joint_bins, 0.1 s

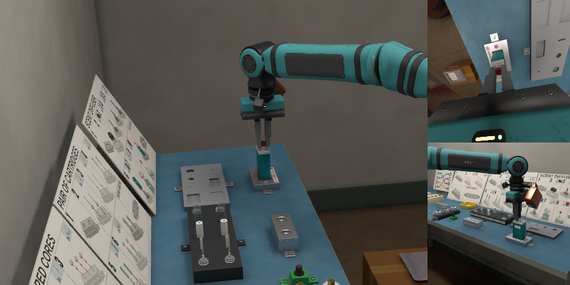R joints 38 19 77 0 83 40, 688 -482 124, 1 -1 -100, 98 22 0, 12. Camera 541 1270 818, 15 -92 -37, -99 -13 -6

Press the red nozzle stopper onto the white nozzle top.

128 128 128 128 128 128 0
